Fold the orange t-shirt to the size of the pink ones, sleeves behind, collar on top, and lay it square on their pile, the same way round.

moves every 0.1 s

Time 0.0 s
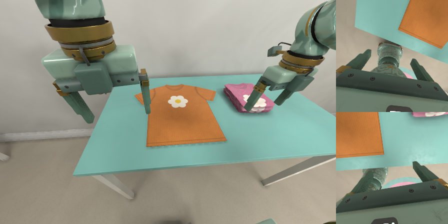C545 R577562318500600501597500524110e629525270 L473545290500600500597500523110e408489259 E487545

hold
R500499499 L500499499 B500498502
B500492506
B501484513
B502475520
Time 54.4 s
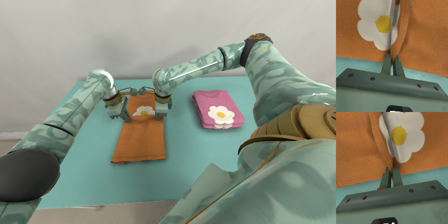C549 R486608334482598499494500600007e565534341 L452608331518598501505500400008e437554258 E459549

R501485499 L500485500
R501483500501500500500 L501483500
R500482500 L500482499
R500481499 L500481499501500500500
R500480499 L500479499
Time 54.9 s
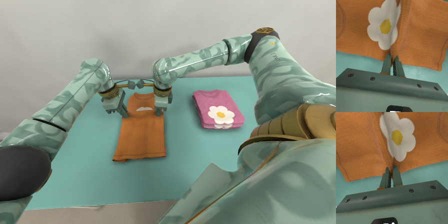C549 R486600334482598499494500600007e567531341 L452600331517598501505501400008e435551259 E459549

R500478500501500500500 L500478500501500500500
R500478500 L500478500
R500477500501500500500 L499477499501500500500
R500477500501500500500 L500477499
R500476499502500500500 L500476499501500500500
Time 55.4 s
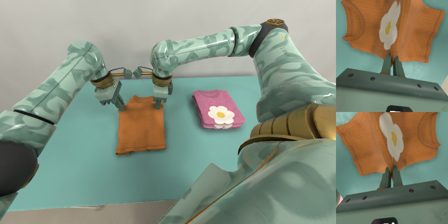C549 R486587334482598501494498600007e568526340 L451587331518598503505502400008e432546259 E459549

R501475499 L501475500501500500500
R500474500502500500500 L500475500502500500500
R500475500 L500475500502500500500
R500475500502500500500 L500475499502500500500
R500474500503500500500 L501474499502500500500
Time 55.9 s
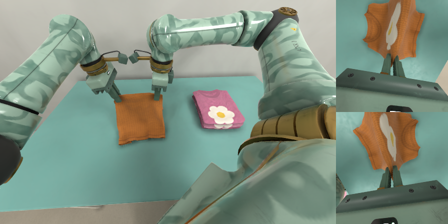C549 R486573334482598505494494600007e569520338 L451574331517598506505506400008e431540259 E459549

R500474500503500500500 L501474499503500500500
R500475499503500500500 L500475500503500500500
R500476500503500500500e499484495 L500475500503500500500
R500476500503500500500e499484495 L500475499503500500500
R500475500503500500500 L500476499504500500500
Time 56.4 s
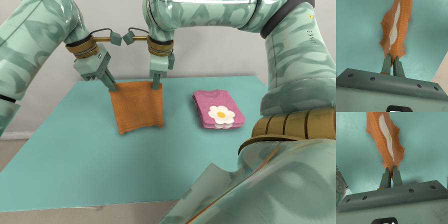C549 R487560334482598510494489599007e569513336 L451561331517598512505511401008e430533258 E459549

R500475499504500500500 L501476500504500500500
R500477499504500500500 L501477500503500500500
R500478500503500500500 L500478500503500500500
R500478500503500500500 L500478499503500500500
R500479499503500500500 L500479499503500500500
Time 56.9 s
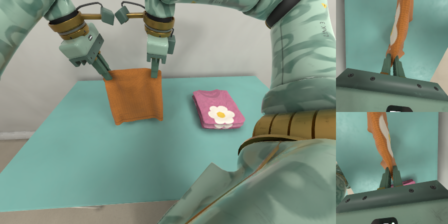C549 R486548334482597516494483598007e568507334 L452549331517597518505517402008e429526257 E459549

R500480499503500500500 L500480499503500500500
R500481500503500500500 L500481500503500501500
R500483500503500500500 L500482500
R500484499 L501483499502500500500
R500485499502500500500 L501485499503500500500
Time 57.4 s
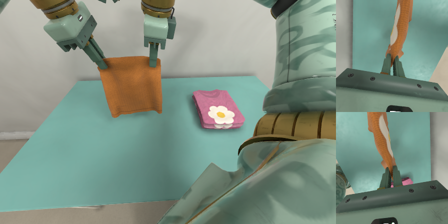C549 R486539334482596520495479598007e567502332 L452540331517596522505521402008e430521256 E459549

R500485500502500500500 L500486499
R500487500502500500500 L500487500502500500500
R501489500502500501500 L501489500502500500500
R500493499 L500493499
R500497499501500500500 L500497499
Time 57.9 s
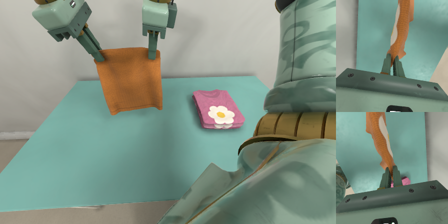C549 R486534334481596522495476597007e567499330 L451535331516596525505524403008e430518256 E459549

hold
hold
hold
hold
hold
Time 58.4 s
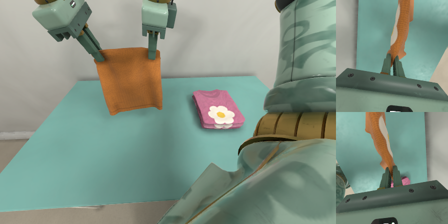C549 R486534334481596523495476597007e567499330 L452535331516596525505524403008e431518256 E459549

R501500499
hold
hold
R500499499
hold
hold
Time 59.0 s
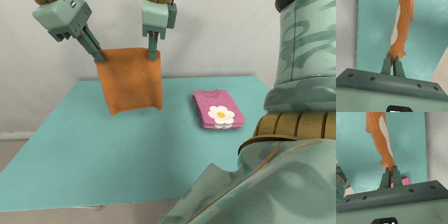C549 R486534333481596523495476597007e567499330 L452535331516596524505524403008e431518256 E459549

hold
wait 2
B498498494
B495495483
B491491470
B487488458
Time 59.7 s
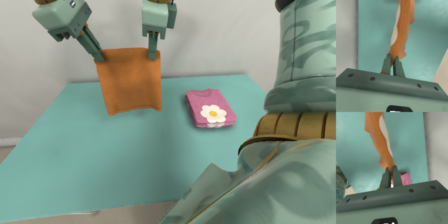C549 R486534333482596523495476597007e567499330 L452535331517596525505524403008e431518256 E459549

B484485447
B481482438
B478480431
B476479426
B475479422
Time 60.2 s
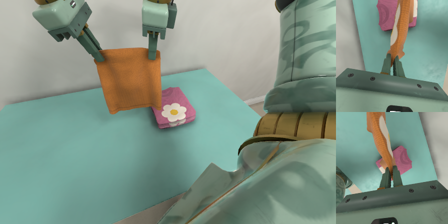C549 R486534333481596523494476597007e561499331 L452535331516596524505524403008e427518253 E459549

B476479423
B476479424
B478480428
B480481435
B482484444
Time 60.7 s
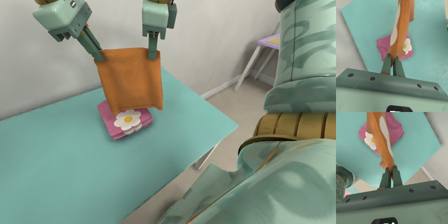C549 R486534333481596523494476597007e562499331 L452535331516596524505524403008e428518254 E459549

B485487454
B489490465
B494493478
hold
hold
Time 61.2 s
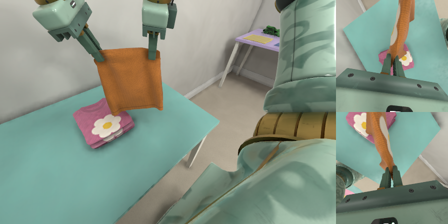C549 R486534333481596523494476597007e566499330 L451535331516596524505524403008e430518256 E459549

hold
hold
hold
hold
hold
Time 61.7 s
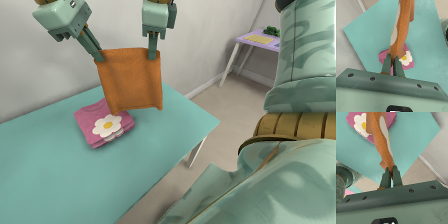C549 R486534333481596523494476597007e567499330 L452535331516596525505524403008e431518256 E459549

hold
E505499
E526495
E558489
E591483
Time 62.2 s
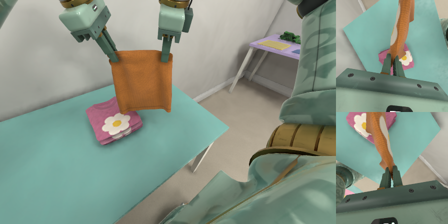C548 R496535334483596524503476597007e575499324 L461535335518596523496524403008e433518261 E464548

E612478
E614478
E596481
E563488
hold
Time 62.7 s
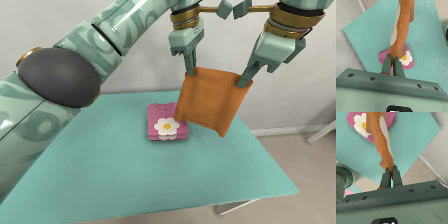C542 R551537319498596530553476581007e614502269 L522538338528596510447524419008e460520290 E495542

hold
hold
hold
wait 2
R497499502500499500500 L496499501501499500500
R494499506501498500500 L493499504501497500500
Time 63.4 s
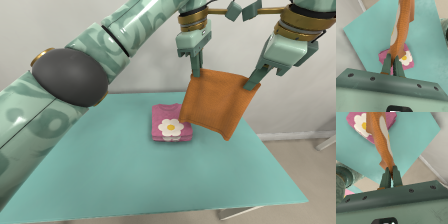C541 R553537318499596530555476580007e614502267 L524538338528596510445524420008e461521291 E497541

R492499510502497499500 L489499506501496499500
R491499512502496499500 L488499507501495499500
R489499514502495499500 L486499508502495499500
R488499515502494499500 L484499510502494499500
R487499518503494499500 L483499511503494498500
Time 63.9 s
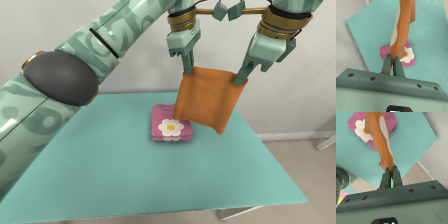C541 R548537324498595532548473583007e610502272 L518537342528595515452527417008e454522293 E497541

R486499520503493499500 L482499512503493498500
R485499522504492498500 L481499514503493498500
R485499524504492498500 L480499515504492499500
R484499526504492498500 L479499516504492499500
R483499527505492499500 L479499518504492498500
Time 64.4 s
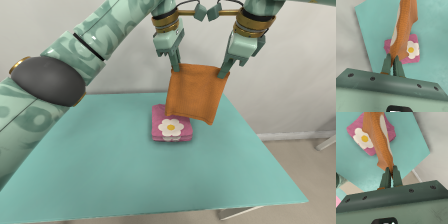C541 R540537338496593537534466588007e602503280 L507537350528593525466534412008e446524295 E497541

R483500528505492499500 L479499519505491498500
R484500529506491499500 L480499519505491499500
R484499531506491499500 L480499520505491499500
R484499532506491499500 L481499521505491499500
R484500533506491499500 L482500522506491499500
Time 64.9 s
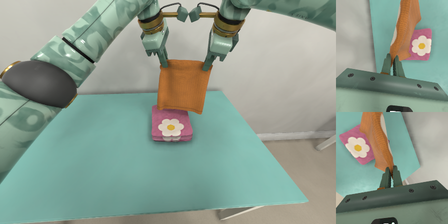C541 R531537354492589544519458589007e592507289 L497537361526589537481542411008e441526295 E497541

R484500533507491499500 L482500522506491499500
R485499534507491499500 L483500522506491499500
R485500534507491499500 L484500523507491499500
R486501534507491500500 L485500523507491500500
R487501533507492500500 L486501523506492500500
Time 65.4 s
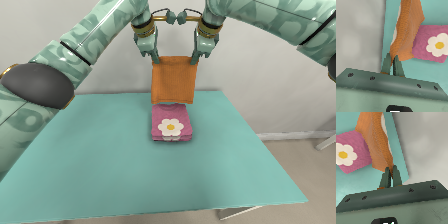C541 R523537372485585551504449586007e581514296 L488538374520584550496552415008e439527295 E497541

R489501531507493500500 L488501521506493500500
R490501528507494500500 L490501520506494500500
R492501525506495500500 L492501519506495500500
R495502522505497500500 L494502518505497500500
R496504518505498501500 L496505515504498500500
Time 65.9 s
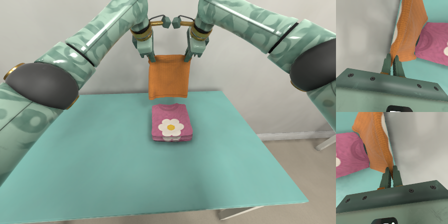C541 R518539386480580557496441581007e571519300 L483539385515579559504560420008e442527295 E497541

R496507516505499501500 L496507514504498500500
R497509514504499500500e493505502 L498509512
R498509511e493503501 L498509510503499501500
R499507509502499500500 L499508508
R499506506502499500500 L499506506502500500500
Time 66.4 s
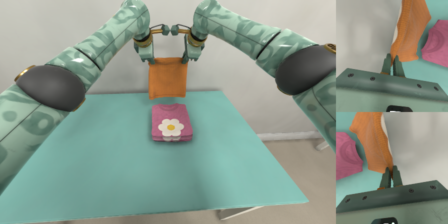C541 R516544394478576561495437577007e566522302 L481544391512576564505563423008e445528295 E497541

R500504503502500500500 L499504503
R500501501
hold
hold
hold
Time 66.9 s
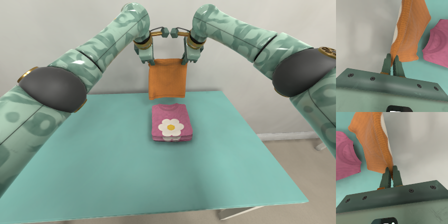C541 R516545395478575562495436576007e566523302 L481545392513576564505564423008e445529295 E497541

hold
hold
hold
hold
hold
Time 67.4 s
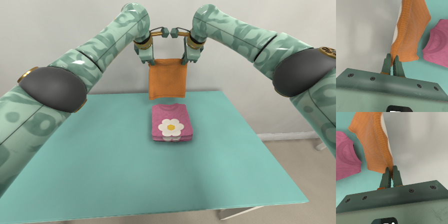C541 R516545395478575562495436576007e566523302 L481545392513576564505564423008e445529295 E497541

hold
hold
hold
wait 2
R500503498 L500503499
R500508498 L500508498
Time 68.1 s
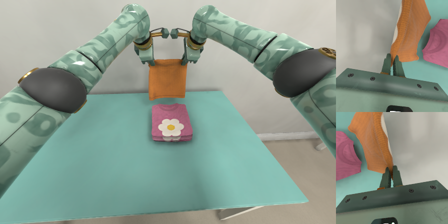C541 R516545395478575562495436576007e567523302 L481546392513576564505564423008e444529296 E497541

R500512498 L500512498
R500513497 L500513497
R500512494 L501513495
R501510491 L501510492
R500507487501500500500 L500507488501499500500
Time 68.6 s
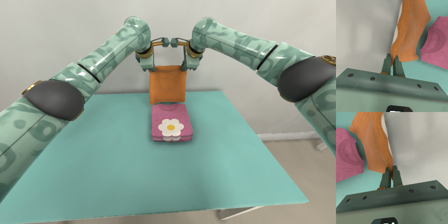C541 R516553392478575562495436576007e571526302 L481553390513576564505564423008e439536296 E497541

R501505484502500500500 L500505484502500500500
R501503481 L501503481502500500500
R501502480 L501502480
R501502479501499500500 L501502479501500500500
R501503478502499500500 L501504478501500500500e481507497
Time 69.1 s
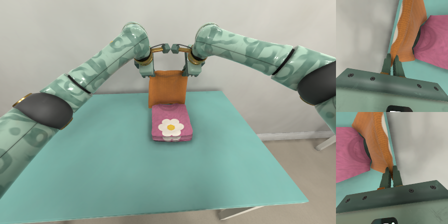C541 R517555382478574564494433574007e582527300 L482555380512574567505567426008e429543296 E497541

R501504478 L501505478501500500500
R501504478e513496495 L501505478
R501505480501500501500e513498495 L501506480501500500500
R500506481e512499495 L501506482502500500500
R501506484501500500500 L501506484
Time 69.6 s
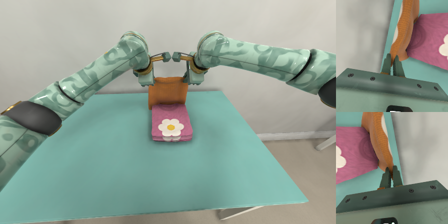C541 R517558372477572565495432573007e590526297 L482559369513572568505568427008e421547294 E497541

R501505487 L501505487
R500503492 L500503493
hold
hold
L501499499
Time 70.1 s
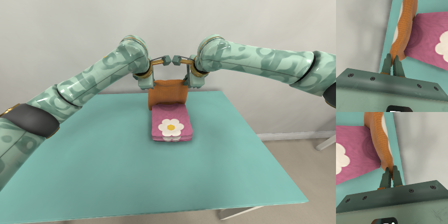C541 R517560369478572566495432573007e592526296 L482560367512572568505568427008e419548293 E497541

hold
hold
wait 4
R501501494 L500501493
R502503488 L501503487
R502505482501500500500 L502506482501500500500
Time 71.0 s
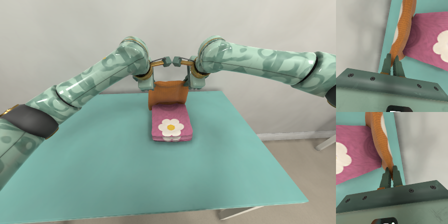C541 R518560367478572566495432573007e593526295 L483561364513572568505568427008e418549293 E497541

R502507479502500500500 L502508480502500500500
R502510477503500500500 L502510478503500500500
R502512476503500500500 L503511476
R502514475502500500500 L502514475502500501500
R501516475502500500500 L502516475503500501500
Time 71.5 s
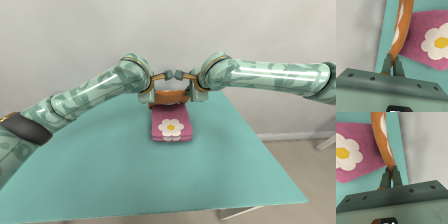C541 R519566355478569569495429570007e599529293 L484567353512569571505571430008e413553291 E497541

R501518476502500500500 L501518476
R501519476502500500500 L501518477502500500500
R501519477502500500500 L501520477502500500500
R500519478503500500500 L501520479503500500500
R501520481503500500500 L501520481
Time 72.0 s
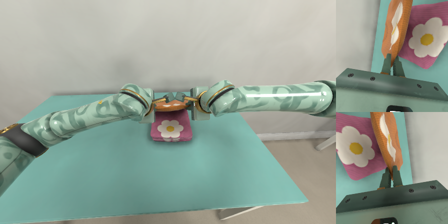C541 R519577343478566572495426567007e603534291 L485577341512566574505574433008e409561288 E497541

R501519483 L501519483502500500500
R500516486 L501516486
R500513489 L501513489
R500508493501500500500 L500508494
L500502498
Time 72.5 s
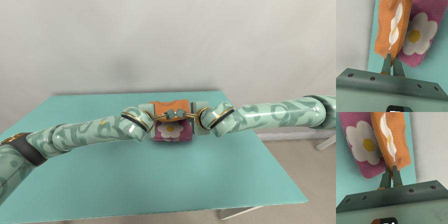C541 R520585337478565573495425566007e604540291 L485585335512565575505575435008e408566285 E497541

hold
hold
hold
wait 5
R500503496 L500503496
R500507492 L500507492
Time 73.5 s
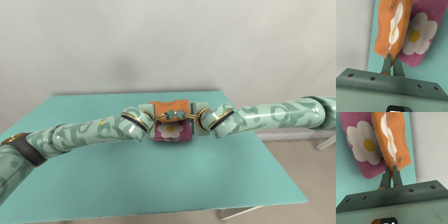C541 R520585337478565573495424565007e604540291 L485585334512565575505575434008e408567285 E497541

R500510490501500500500e500504500 L500511490501500501500
R500511489502500500500 L500512489502500501500
R500512488 L500512489
R500512489 L500513489
R500512490 L500512490
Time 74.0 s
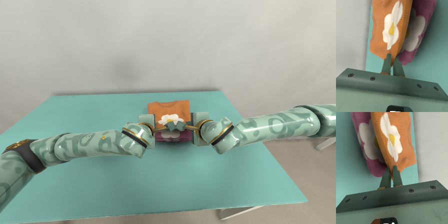C541 R520592331478563574495423564007e604544291 L485592329512563576504577436008e408571283 E497541

R501512491 L501511490
R501509492 L501510492
R500508494 L500508494
R500504497
hold
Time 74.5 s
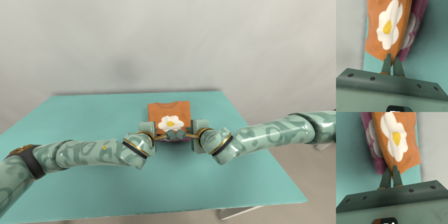C541 R520596328478563574495423564007e604548291 L485597326512563577504577436008e407575281 E497541

R500501499 L500501499
hold
L500501499
hold
R500499499
hold
R500496501502499501500 L500497501501500500500
R500493504503499501500 L500493504503500500500
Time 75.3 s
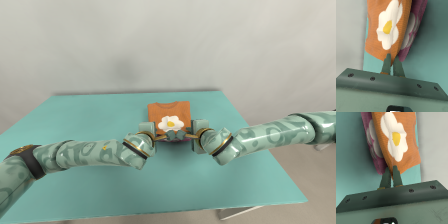C541 R520596328477563575496423563007e604548290 L485597326512563577504577437008e407575281 E497541

R500490506504500500500 L500490506504500500500
R499488507505500500500 L499488507505500500500
R499488507505500500500 L499489508505500500500
R500490507505500500511 L500490507505500500500
R500493505 L500493505
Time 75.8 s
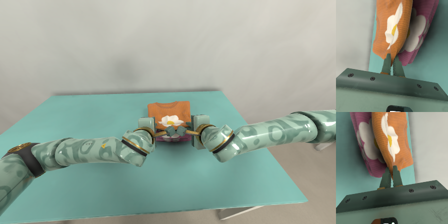C541 R520591332477556579495418557017e604547290 L485591330512556582504582443007e407573282 E497541

R499497502502500501500
L499499500501500500500
R500500499
hold
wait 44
R500499500500500500514
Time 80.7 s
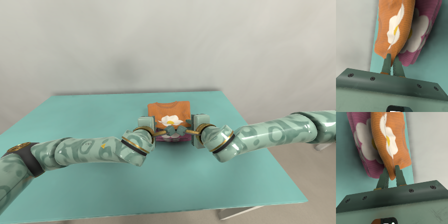C541 R520590333476555580496417556018e604547290 L485591330512555583504583444007e407573282 E497541

R499499500
R498500501
R495501502 L500498499
R492501502500499501500
R489502502500497501500e494498505 L500499500
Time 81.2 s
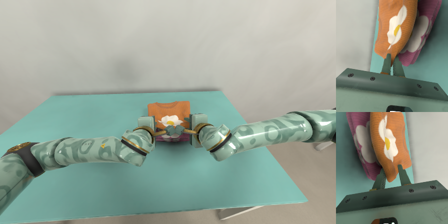C541 R518591333476555580496417556032e603548291 L485591330512555583504583444007e407573282 E497541

R487502503500496502500
R487502503500497502500
R488501502500498502500
hold
R497500500
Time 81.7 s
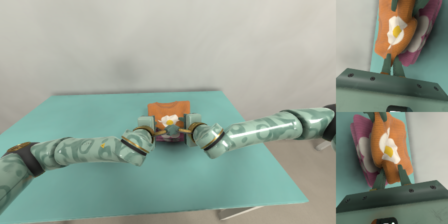C541 R512592335470554579496417556032e599548293 L485590330512555583504583444007e407573282 E497541

hold
hold
hold
R503499499500500500492
R506498498500501499500
R509497497500502498500
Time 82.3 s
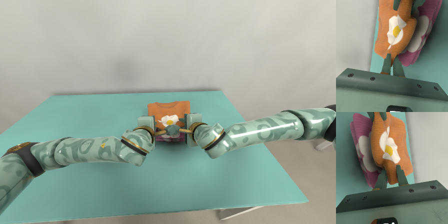C541 R513591334471554579496417556024e600548293 L485590330512555583504583444007e407573282 E497541

R511497497500502499500
R512497497500502499500
R513498498500502499500
R511498498500502498500
R510498499500502498522
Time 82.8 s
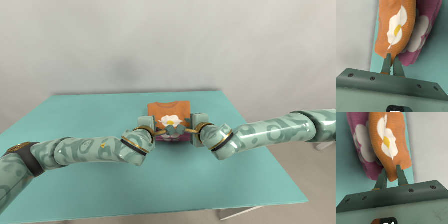C541 R519590333475555580496417556024e604547290 L485590330512555583504583444007e407573282 E497541

R506496502
R502493504501501500530
R500491505
R499491505500500500500
hold
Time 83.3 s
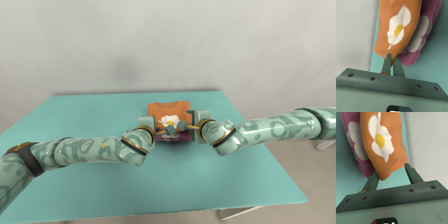C541 R520587335477555580496417556068e605545290 L485590330512555583504583444007e407573282 E497541

hold
hold
R500501497500500500504
R500502495500500500506
R499503493
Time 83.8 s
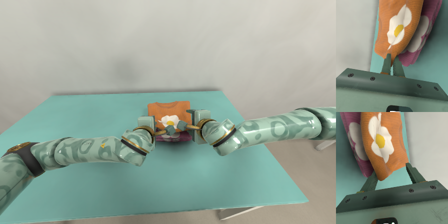C541 R520588334477555580496417556074e605545290 L485590330512555583504583444007e407573282 E497541

R497502493e497500502
R492501494500498501500e496499503
R488500495500497502500e495500504
R486500497500497502500
R485499498500498502500
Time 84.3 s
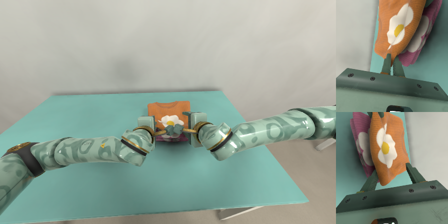C541 R516588332473555579496417556074e602545292 L485590330512555583504583444007e407573282 E497541

R486499498500498502500
R489499499500498501500
R494500500
hold
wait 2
R500499499
